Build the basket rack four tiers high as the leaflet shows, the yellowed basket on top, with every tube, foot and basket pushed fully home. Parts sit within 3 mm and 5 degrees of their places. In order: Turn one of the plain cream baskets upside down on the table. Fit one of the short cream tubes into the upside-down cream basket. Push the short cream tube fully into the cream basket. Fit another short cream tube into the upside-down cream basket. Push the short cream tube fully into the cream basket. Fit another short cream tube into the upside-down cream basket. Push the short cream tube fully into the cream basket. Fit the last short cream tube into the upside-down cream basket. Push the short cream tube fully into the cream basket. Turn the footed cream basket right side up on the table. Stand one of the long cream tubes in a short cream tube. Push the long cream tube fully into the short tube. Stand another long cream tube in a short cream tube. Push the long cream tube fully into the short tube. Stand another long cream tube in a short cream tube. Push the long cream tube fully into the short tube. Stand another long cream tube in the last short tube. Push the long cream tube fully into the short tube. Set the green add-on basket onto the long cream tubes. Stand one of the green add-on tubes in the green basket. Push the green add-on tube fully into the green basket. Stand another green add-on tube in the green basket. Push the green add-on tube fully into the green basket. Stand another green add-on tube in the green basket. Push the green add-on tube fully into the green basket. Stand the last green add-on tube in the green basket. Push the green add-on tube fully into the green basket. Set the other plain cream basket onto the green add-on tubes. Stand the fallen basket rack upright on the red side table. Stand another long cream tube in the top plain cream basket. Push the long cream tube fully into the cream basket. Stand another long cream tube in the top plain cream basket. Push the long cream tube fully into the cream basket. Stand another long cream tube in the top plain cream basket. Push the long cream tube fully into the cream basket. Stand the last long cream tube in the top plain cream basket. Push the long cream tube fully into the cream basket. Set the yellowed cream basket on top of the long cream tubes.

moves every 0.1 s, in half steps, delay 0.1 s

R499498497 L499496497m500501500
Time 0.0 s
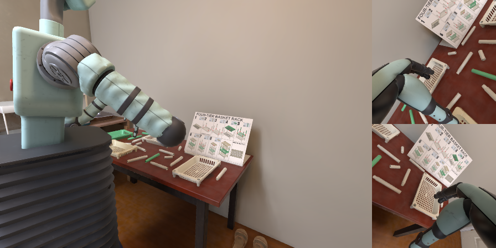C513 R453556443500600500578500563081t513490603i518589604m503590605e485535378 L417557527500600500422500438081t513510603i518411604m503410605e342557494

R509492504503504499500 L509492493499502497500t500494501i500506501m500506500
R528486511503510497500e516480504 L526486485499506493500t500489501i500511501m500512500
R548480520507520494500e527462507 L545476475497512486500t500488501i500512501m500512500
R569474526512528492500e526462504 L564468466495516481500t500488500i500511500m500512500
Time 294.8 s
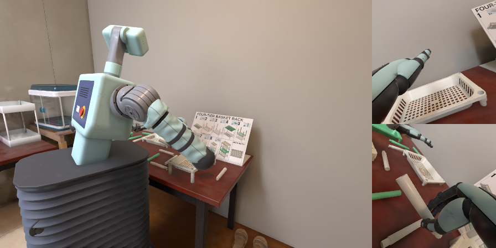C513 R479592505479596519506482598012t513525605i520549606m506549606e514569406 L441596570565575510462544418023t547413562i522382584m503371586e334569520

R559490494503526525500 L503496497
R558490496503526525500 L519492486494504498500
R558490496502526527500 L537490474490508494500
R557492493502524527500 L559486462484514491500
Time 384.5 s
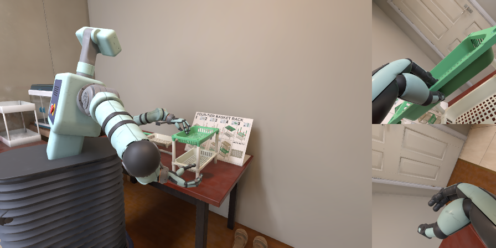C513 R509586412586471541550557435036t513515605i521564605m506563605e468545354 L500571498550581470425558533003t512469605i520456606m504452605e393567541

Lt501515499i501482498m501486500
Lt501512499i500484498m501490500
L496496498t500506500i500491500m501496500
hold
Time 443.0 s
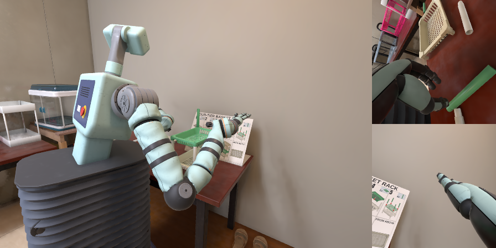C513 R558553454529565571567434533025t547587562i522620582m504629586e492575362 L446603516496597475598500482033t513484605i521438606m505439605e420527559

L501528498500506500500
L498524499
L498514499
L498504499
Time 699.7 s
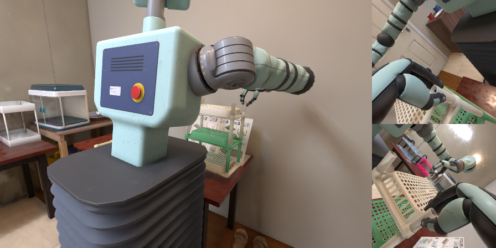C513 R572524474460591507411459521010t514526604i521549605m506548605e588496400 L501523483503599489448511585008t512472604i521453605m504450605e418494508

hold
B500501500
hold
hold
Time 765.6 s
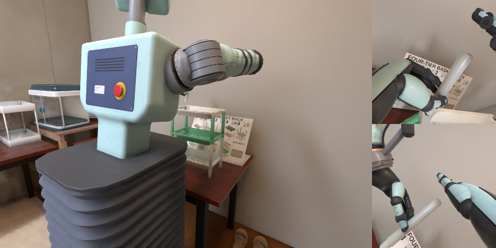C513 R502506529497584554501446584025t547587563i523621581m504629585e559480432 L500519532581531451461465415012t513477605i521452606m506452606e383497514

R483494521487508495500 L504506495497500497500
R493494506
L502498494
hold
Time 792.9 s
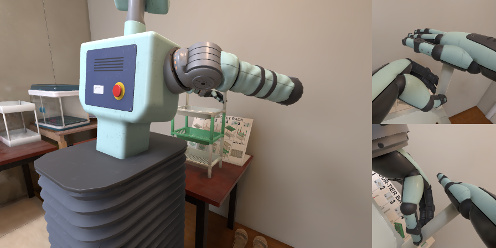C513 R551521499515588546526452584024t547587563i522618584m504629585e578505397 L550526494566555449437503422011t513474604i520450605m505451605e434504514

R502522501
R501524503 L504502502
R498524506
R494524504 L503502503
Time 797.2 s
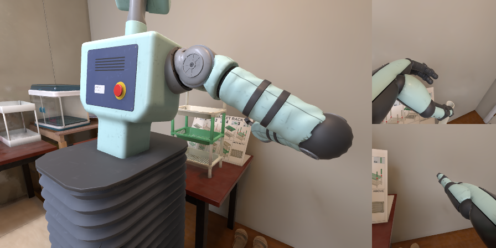C513 R583569441488578562594488533024t547587563i522618584m504629585e562523334 L544495500566555449437503422055t513495604i520427606m505427605e427480517

R494514489497504501500
hold
hold
hold
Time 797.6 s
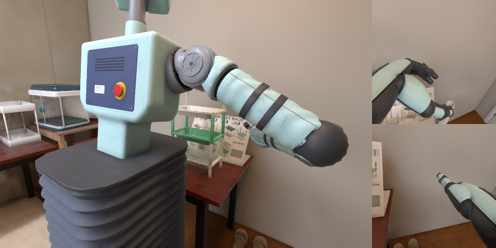C513 R583572439489579561595490530024t547587563i522618584m504629585e559526332 L544495500566555449437502422055t513495604i520427606m505427605e427481517

hold
R498494499 L496496498
R498484499e479520498 L494484498e503508497
R498466499e453534498 L495466496e503504493
R496452498e445528503 L495450496e505492487
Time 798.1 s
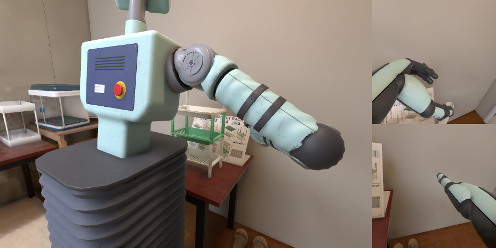C513 R583570439489579561595490530024t547587563i522618584m504629585e558528331 L544493500566555449437502422055t513495604i520427606m505427605e427481517

R496448498e449516509 L494446498e504486484
R496450498e453510513 L496452498e506484485
R497458501e456506517 L499460502e506486485
R499474502e457504519 L500476504e504494484
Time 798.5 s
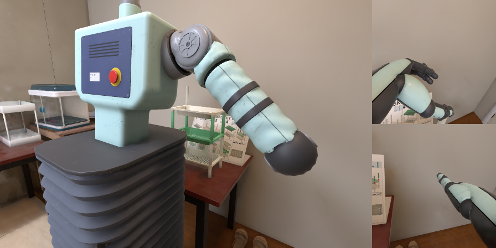C513 R582559438489578561595490530024t547587563i522618584m504629585e546531332 L543482499566555449437503422055t513495604i520427606m505427605e428478514

Re462512519 Le505506489
R498498499 L497500501
hold
hold
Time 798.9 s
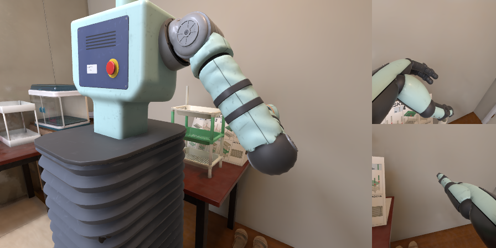C513 R583558439489579561595490530024t547587563i522618584m504629585e539533335 L544481500566555448437502422055t513495604i520427606m505427605e429478512

hold
L476492505504500502500
L453490515506500502500
L427490526508498506500
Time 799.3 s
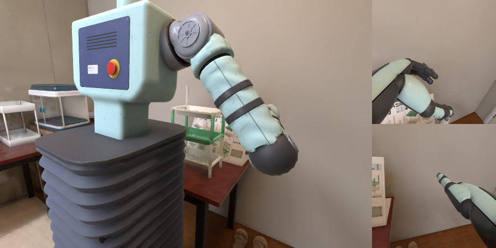C513 R583557439489578561595490530024t547587563i522618584m504629585e539533335 L539480502565557450437504422055t513495604i520427606m505427605e424477513

L408490533512498507500
L400496532514500508500
L400502532515500511500
L401510530514498512500
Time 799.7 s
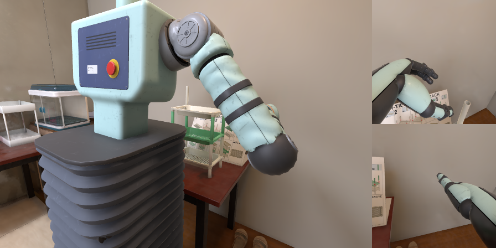C513 R583557439489579561595490530024t547587563i522618584m504629585e539533335 L521480508563564456438507422055t513495604i520427606m505427605e410474515

L402516527516498513500
L404524523516498513500
L405530521516498513500
L407538520517498516500
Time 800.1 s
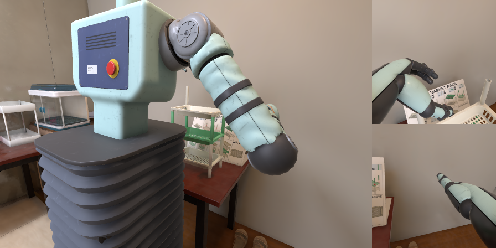C513 R583557439489578561595490530024t547587563i522618584m504629585e539533335 L500485515558574466439512421055t513495604i520427606m505427605e390471513

L411546517517498518500
L417554511517498518500
L423562507517498518500
L429570505516498519500
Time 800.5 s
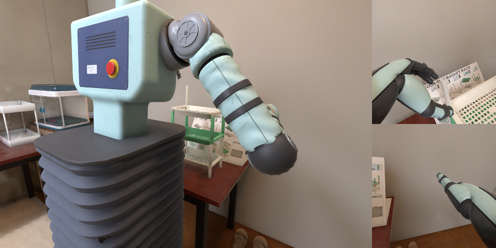C513 R582557439489579561595490530024t547587563i522618584m504629585e539533335 L481497519549584478439515422055t513495604i520427606m505427605e372468506

L437574500516496519500
L443580496516496519500
L449586492515498521500
L457590489515496521500
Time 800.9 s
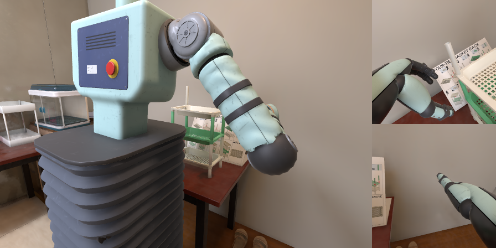C513 R582557439489579561595490530024t547587563i522618584m504629585e539533335 L467515519537592490439515422055t513495604i520427606m505427605e363469501

L465590485513496521500
L471594481511498520500
L476594479511498520500
L481596479511496520500
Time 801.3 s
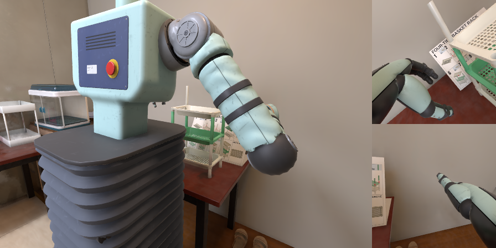C513 R582557439489579561595490530024t547587563i522618584m504629585e539533335 L459536516522597499439513422055t513495604i520427606m505427605e362478500

L484596476511496522500e521570502
L488596476509498521500e527572498
L492598473509498521500e529580493
L494598472509498519500e533580488
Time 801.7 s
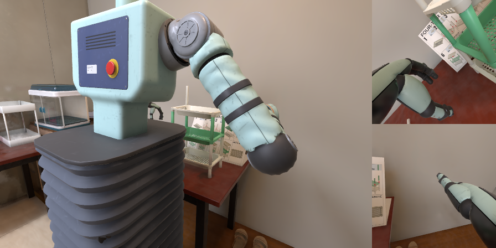C513 R583557439489579561595490530024t547587563i522618584m504629585e539533335 L456558512507600507438509422055t513495604i520427606m505427605e366493500

L499596471508498518500
L501596470507498520500
L503596471508498518500
L508594471507498516500e545568475
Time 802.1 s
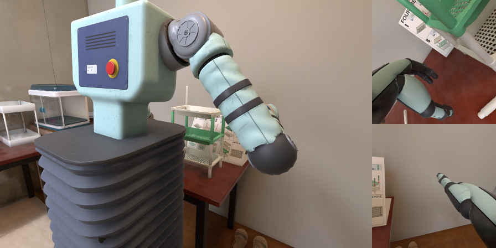C513 R583557439489579561595490530024t547587563i522618584m504629585e539533335 L455581506492599512438505421055t513495604i520427606m505427605e374511496

L510592472505498515500e549560475
L508586475504500512500e543552474
L506576481501500509500e536540476
L505554489500500504500
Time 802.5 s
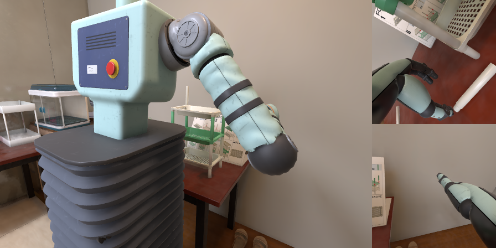C513 R583557439489579561595490530024t547587563i522618584m504629585e539533335 L457602500481597515439501421055t513495604i520427606m505427605e384525490

L502530494
L499512497500500500500
hold
hold
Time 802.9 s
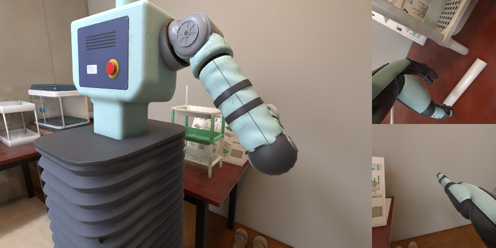C513 R583557439489579561595490530024t547587563i522618584m504629585e539533335 L457608499480597515439500421055t513495604i520427606m505427605e387529487

hold
hold
L500498500
hold
L500498500
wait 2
L498510499t500496500i500502500m500503500
L498524499t500494500i500504500m500505500
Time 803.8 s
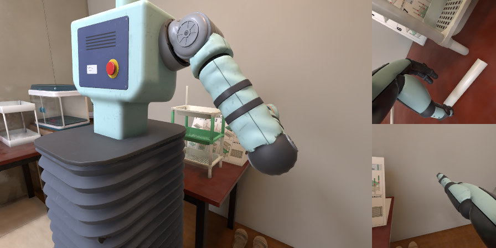C513 R583557439489579561595490530024t547587563i522618584m504629585e539533335 L458608500480597515439500421055t513494604i520427606m505427605e388529487

L499530497
L501530498t500495500i500504500m500505500
L499526497t500496500i500504500m500505500
L498520499t500496500i500505500m500505500e512506496
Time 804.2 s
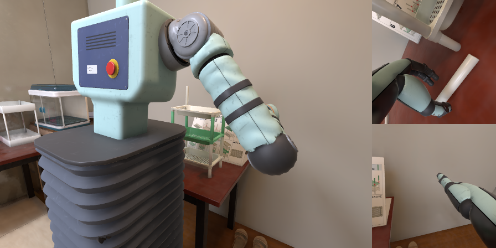C513 R583557439489579561595490530024t547587563i522618584m504629585e539533335 L458616499480597515439500421043t513488605i520431606m505433605e390532485

L498514499t500496500i500505500m500505500e511504500
L498508499t500496500i500505500m500505500e507504499
Lt500496500i500506500m500505500e503502499
Lt500496500i500506500m500505500
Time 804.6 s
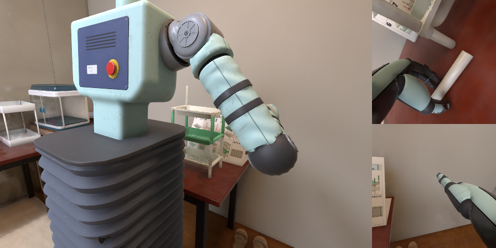C513 R583557439489579561595490530024t547587563i522618584m504629585e539533335 L458619500480597516439500421033t513484605i520437606m505439605e392533484

Lt499496500i500506500m500505500
Lt499496500i500507500m500505500
Lt500496500i500507500m500505500
Lt500495500i500507500m501505500
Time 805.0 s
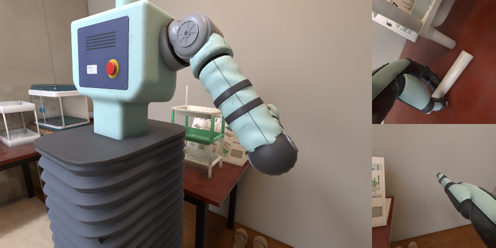C513 R583557439489579561595490530024t547587563i522618584m504629585e539533335 L458619499480597516439500421022t512479605i520444606m505446605e392533484

Lt500495500i500507499m501505500
Lt500495500i500508499m500505500
L498492499t500499499i500503499m500501499
L500484500t501492498i499503499m499502499
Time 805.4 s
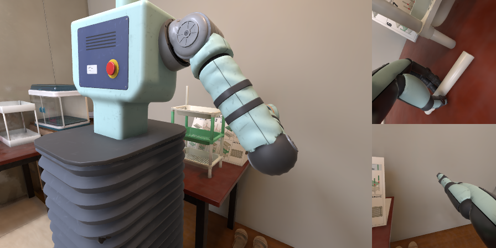C513 R583557439489579561595490530024t547587563i522618584m504629585e539533335 L458618499480597515439500421014t513477605i521450606m506450606e392533484

L500470500t501486496i498505498m499505497
L498458499502500501500t502483495i498507498m499507497
L498456499i498508497
L498462499i499509497m500507497e491486511
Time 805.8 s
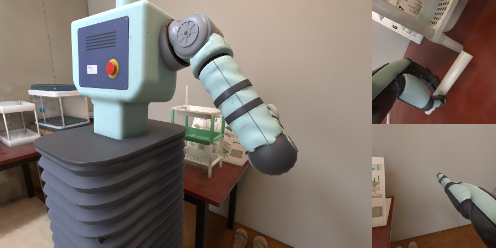C513 R583557439489579561595490530024t547587563i522618584m504629585e539533335 L458612500479597516439500421012t513475604i520450606m505450605e389531486

L498476499
hold
hold
hold
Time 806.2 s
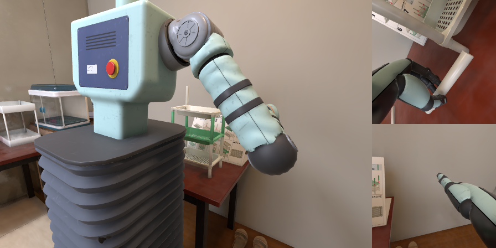C513 R583557439489579561595490530024t547587563i522618584m504629585e539533335 L458608499479597516439500421012t513475604i521451606m505450605e388529487

R484484508503496503500 L497478492495494496500
R466470519507490509500 L495458485490488492500
R451454530510484513500 L493438480486482488500
R438444539511478515500 L495422476481478483500e463480506
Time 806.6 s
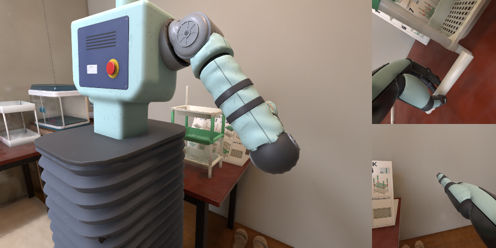C513 R578553442482576563593493535024t547587563i522618584m504629585e540532336 L457602497483598510444498417012t513475604i521451606m505450605e385528487

R432442545509476515500 L496416479477478482500e466474510
R431442547508474512500 L497418481475478483500e468474509
R428442548507472509500 L501420483473480482500e472474510
R428444548506472507500 L502420486473482480500e473470513
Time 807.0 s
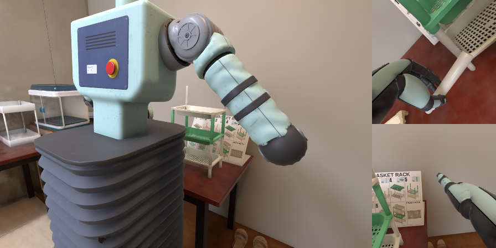C513 R560539453462569562585499553024t547587563i522618584m504629585e549529342 L457582492498599488459488410012t513475604i521451606m505450605e376522489

R427446550503472503500 L503420488473482480500e474464515
R426446549502470501500 L504422491472484480500
R424448549500470496500 L507424494472488480500
R423450550498472490500 L508426497470490479500
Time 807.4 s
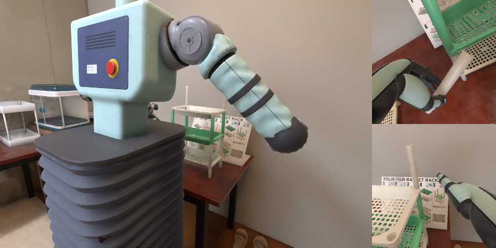C513 R546529463450568554573499568024t547587563i522618584m504629585e555528352 L459567489514595471466477409012t513475604i521451606m505450605e371516491

R422452552496474488500 L511428500471490477500
R420454553496476483500 L514428502473492476500
R418456553497478477500 L516428504474494474500
R418456551497480475500e501480617 L517430507472496473500
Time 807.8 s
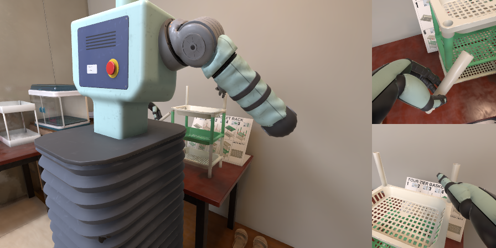C513 R528520474449575542558494581024t547587563i522618584m504629585e561524372 L462551489532583454467464413012t513475604i521451606m505450605e366506494

R418460551498482473500e490478619 L520434510473498471500
R419464549498486469500e482470618 L524434514475498470500
R423466546499490465500 L528434516478498469500
R423470544502492464500 L529436519481500468500
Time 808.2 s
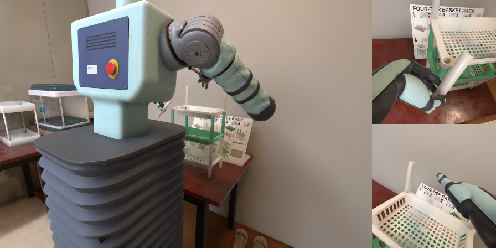C513 R510513486463586535546484588024t547587563i522618584m504629585e559519398 L468536492549563440460455420012t513475604i521451606m505450605e362499495

R426472543504494465500 L532440522481500466500
R429476540506496466500 L535442525483500467500
R431480536508500464500 L536450528487500469500
R434482533510502465500 L537460526491500470500
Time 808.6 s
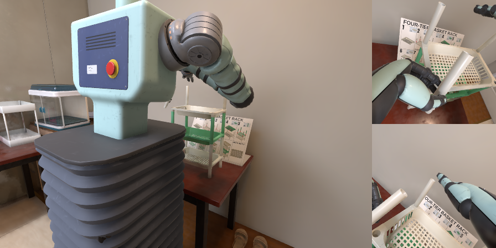C513 R495508496487592537536470588024t547587563i522618584m504629585e549511420 L475522497561541433449456426012t513475604i521451606m505450605e363499495

R439486533511502468500 L528482520492498477500
R445490529510502470500 L520500515495498485500
R459492520509502478500 L512508507498498490500
R475494509506502485500e479482519 L506510500
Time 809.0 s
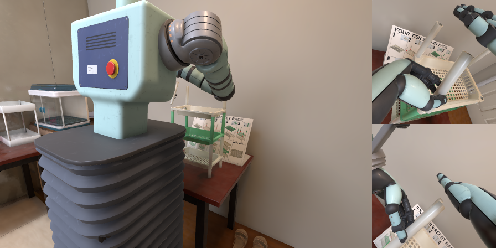C513 R482506503510590543528456585024t547587563i522618584m504629585e535506433 L481519502567528431443460428012t513475604i521451606m505450605e367506495

R488496502e492486510
Re501496503
L502498496
hold
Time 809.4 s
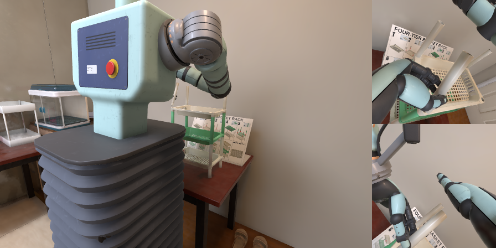C513 R480506505515588545527453584024t547587563i522618584m504629585e532504436 L482521502568527431443461428012t513475604i521451606m505450605e368508494

hold
hold
R502498496 L500496496
R504498495 L500496494
hold
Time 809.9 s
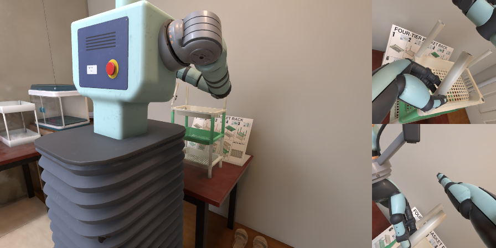C513 R480506505514588545527453584024t547587563i522618584m504629585e532504436 L482521502568527431443461428012t513475604i521451606m505450605e368508494

hold
hold
L502504496501502498500
L502510496499502497500
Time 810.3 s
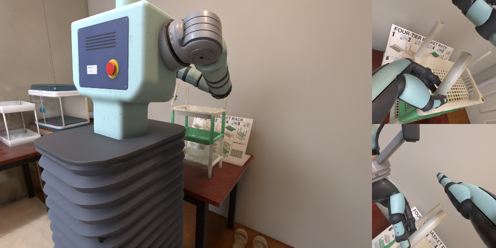C513 R481506504514588545527453584024t547587563i522618584m504629585e532504435 L482521502567527431442461428012t513475604i521451606m505450605e368508494

L502510496
L503508499
L502504501
L504500502
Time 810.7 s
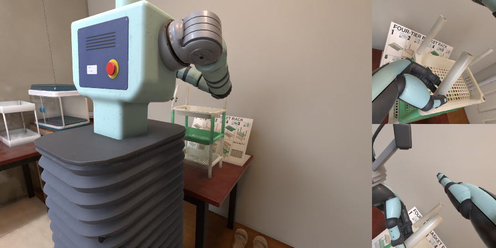C513 R481506504514588545527453584024t547587563i522618584m504629585e532504435 L482524502567526431442461429012t513475604i521451606m505451605e368511493

R501502498 L506500502
R501510498 L504498502503500499500
R502516496 L500496496513500490500
R500518496 L494494489522500483500e489532469
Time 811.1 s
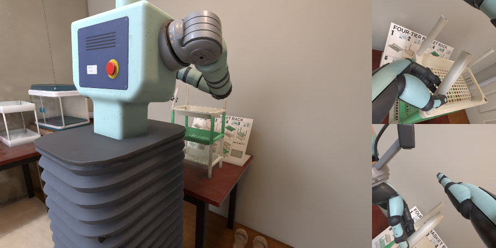C513 R481508505514588545527453584024t547587563i522618584m504629585e532505435 L483524503568526431441463428012t513475605i521450606m505451605e369511494

R500518496 L491494485525500480500t501484495i497509497m500505498e487538462
R500518496 L491496485526500478500e487536462
R499520497500498500500 L493498486524500479500
R501518498 L495500487520500482500
